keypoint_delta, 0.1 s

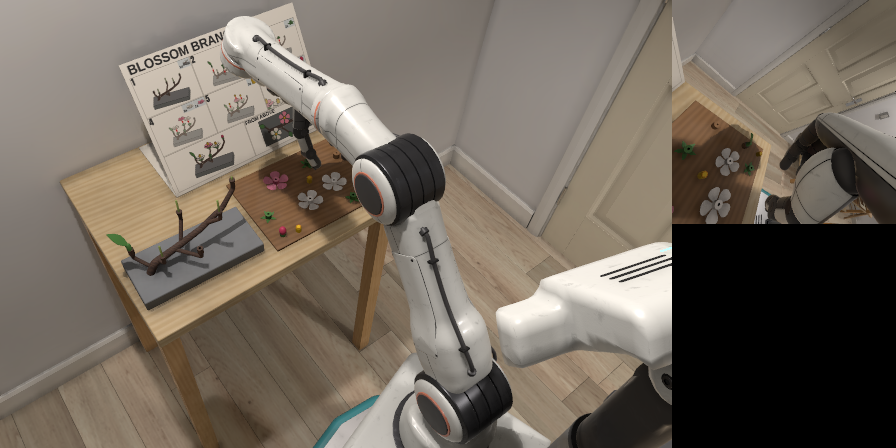R 26 850 845, 15 94 -32, 92 -1 39, 26, tips 21 33 177, 22 99 178, 9 62 105, -14 57 94, -30 56 85. Base. Camera 997, 3 79 62, 100 -4 0

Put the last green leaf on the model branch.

R544524542502499500496496490t500500500i500499500m500500501r500500500l501500500 B500500500
